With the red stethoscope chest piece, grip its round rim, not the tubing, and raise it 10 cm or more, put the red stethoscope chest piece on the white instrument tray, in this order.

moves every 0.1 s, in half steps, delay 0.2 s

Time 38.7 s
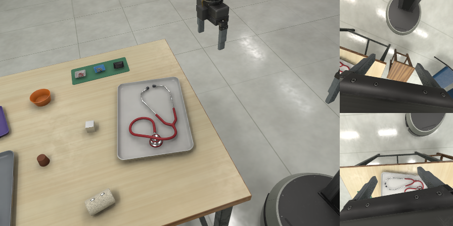C549 R526630444500600500545500411110e566539486 L593622345500600500545500411110e608521292

hold
B500500504
B500500514
B500500528
R500498496 L500500496 B500500542
R499498494 B500500554
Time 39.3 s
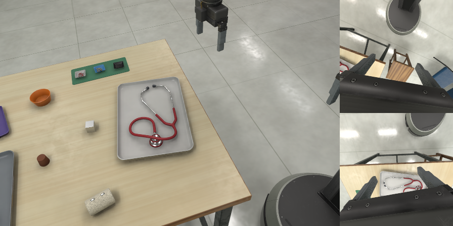C549 R524630441500600500547500412110e564539484 L593622344500600500547500412110e609521291

R499498494 L502500495 B500500564
R500500496 B500500571
B500500575
B500500576
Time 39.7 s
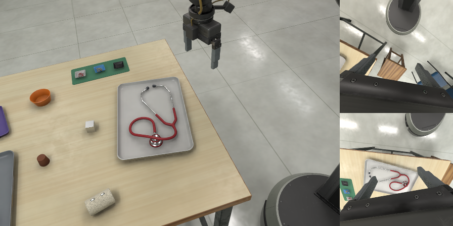C549 R515630415500600500561500421110e548539467 L599622331500600500561500421110e622521283

B500500576
R502498499 B500500572
B500500564
B500500554
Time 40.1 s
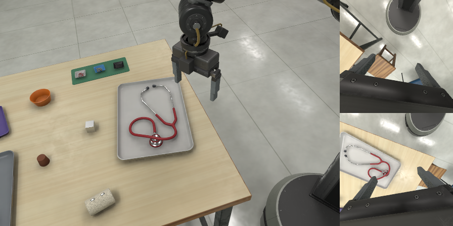C549 R509630381500600500577500436110e530539438 L610622317500600500577500436110e643521276

R500500504 B500500543
B500500529
B500500516
R498500505 L497500504
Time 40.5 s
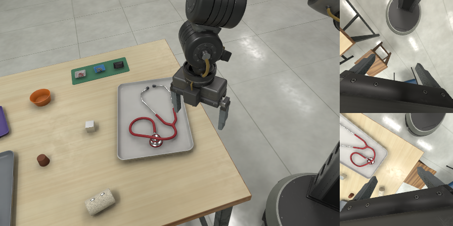C549 R510630356500600500586500449110e520539412 L619622309500600500586500449110e661521273

hold
hold
hold
hold
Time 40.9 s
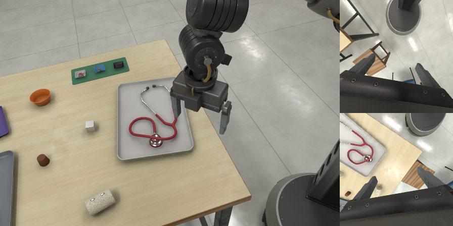C549 R509630355500600500586500450110e520539412 L619622309500600500587500450110e661521273

R500500500500498500496
R490502507500492500500
R480508518500482500489
R469512528500472500500
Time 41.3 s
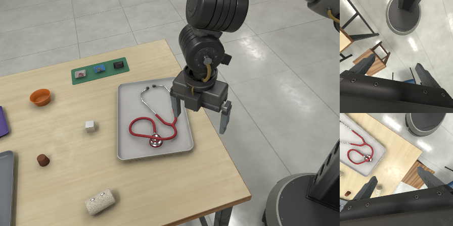C549 R509630355500600500587500451109e520539412 L619622309500600500587500450110e661521273

R462518534500464500493
R456520537500460500500
R455522538501458502493
R456524537501458502500
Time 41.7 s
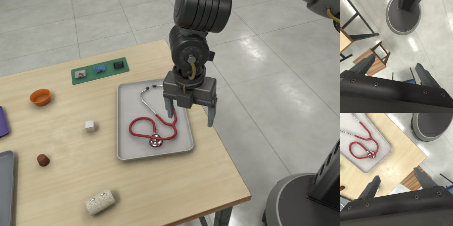C549 R503633360500600499595499468092e520542415 L619622309500600500586500450110e661521273

R458528536500458500493
R458530536500458500500
R458532536501458502492
R460534535501458502500
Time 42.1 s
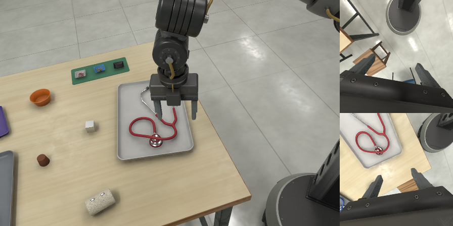C549 R494639368501600500600499499078e519547420 L619622309500600500586500450110e661521273

R463538533501458502493
R464542531500458500500
R467544527500458500497
R469546526500458500500
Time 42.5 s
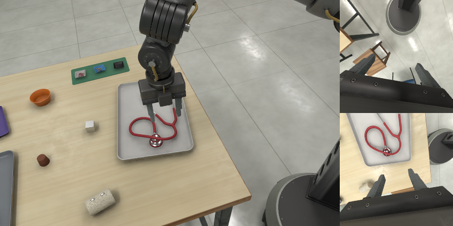C549 R487645374500600500597500524063e518550421 L619622309500600500586500450110e661521273

R471550527501458502500
R474552523501458502500
R476554519501458502500
R479556516498458501500
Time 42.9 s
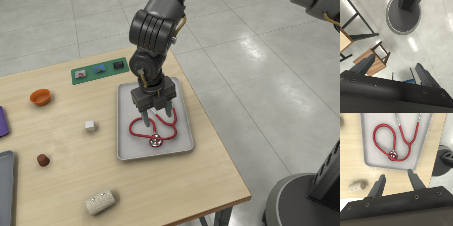C549 R481654379500600500586500550060e516554420 L619622309500600500586500450110e661521273

R482556514498460501500
R488552511498464501500
R490542507501470502500
R496530505500478500500
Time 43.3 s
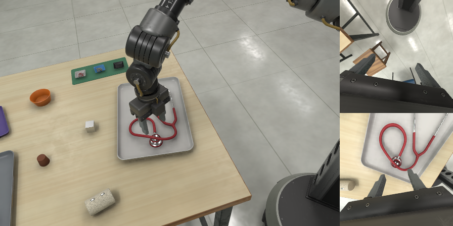C549 R477665382500600500570500572060e514559417 L619622309500600500586500450110e661521273

R498516501500488500500
R500508500500494500500
hold
hold
